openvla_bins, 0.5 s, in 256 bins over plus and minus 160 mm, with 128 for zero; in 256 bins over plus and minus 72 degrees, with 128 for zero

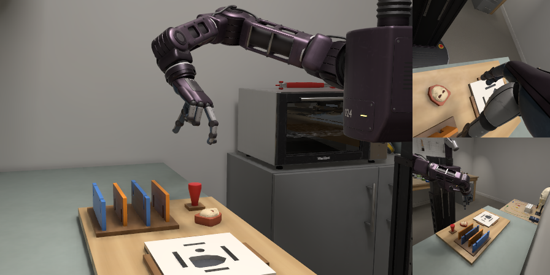R -27 -8 1042, -17 98 13, 78 21 -59, 81, tips 13 -11 103, 20 89 104, 5 90 105, -9 33 55, -18 33 50. Base. Camera 356, 0 -99 -14

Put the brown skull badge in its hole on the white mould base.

149 120 126 129 130 114 255 128 128 128 128 128 128 128 128 128 128 128 128 128 128 128 128 128 128
